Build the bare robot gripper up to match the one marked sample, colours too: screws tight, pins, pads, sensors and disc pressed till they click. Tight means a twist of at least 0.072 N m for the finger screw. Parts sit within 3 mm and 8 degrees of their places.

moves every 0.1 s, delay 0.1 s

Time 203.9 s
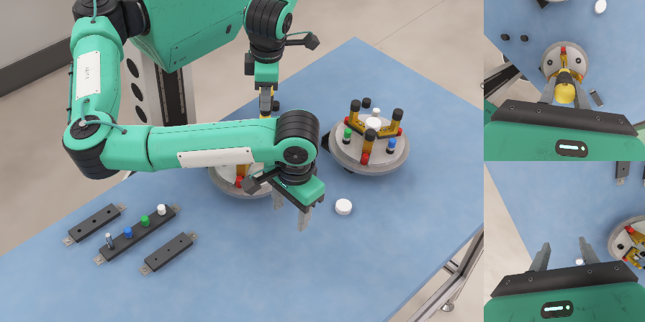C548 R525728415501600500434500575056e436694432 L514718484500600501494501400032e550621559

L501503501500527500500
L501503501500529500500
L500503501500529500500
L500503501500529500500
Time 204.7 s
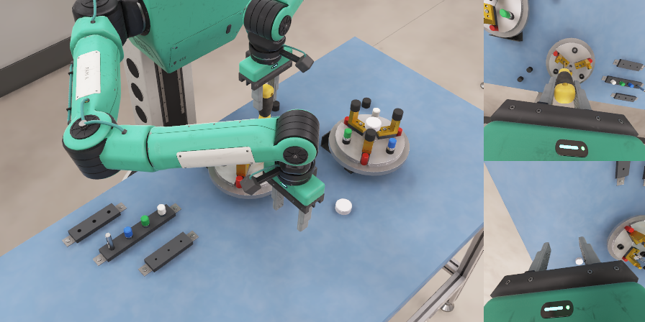C548 R525728415501600500434500575056e436694432 L514718483501600501420501440032e563631556

L500503501500529500500e511513495
L500503501500529501500
L500503501499530500500
L500503501499529500500
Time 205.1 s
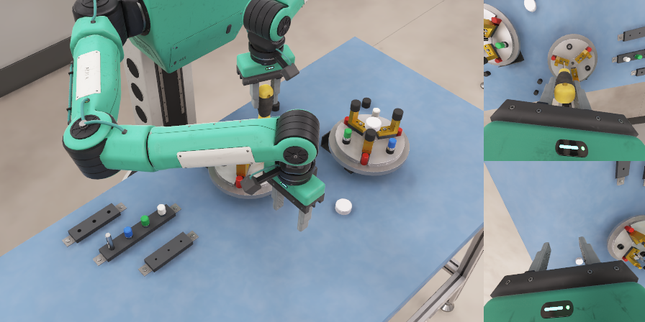C548 R525729415501600500434500575056e436694432 L514718483500600501404501473032e567635555

L500503501499529501500
L500503501499529501500
L500503501499529500500e508512496
L500503501499530500500
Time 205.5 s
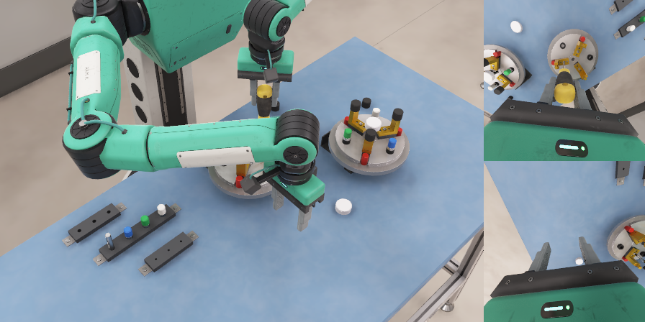C548 R525728415501600500434500575056e436694432 L514718483500600501402500522032e572641553

L500503501499528500500
L500503501499521500500
L500503501499514500500
L500503501499511500500
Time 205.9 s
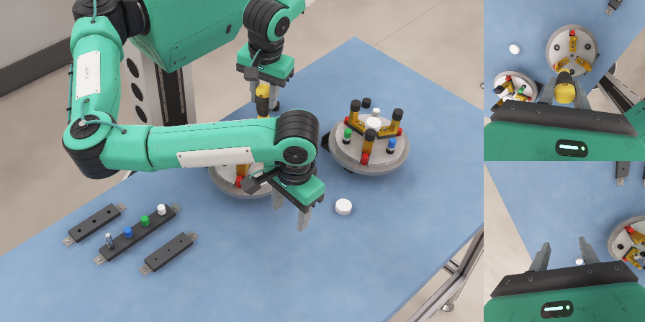C548 R525728415501600500434500575056e436694432 L514718484500600501416500554032e574644552

L500503501499511500500
L500503501499511500500
L500503501499510500500
L500503501499510500500
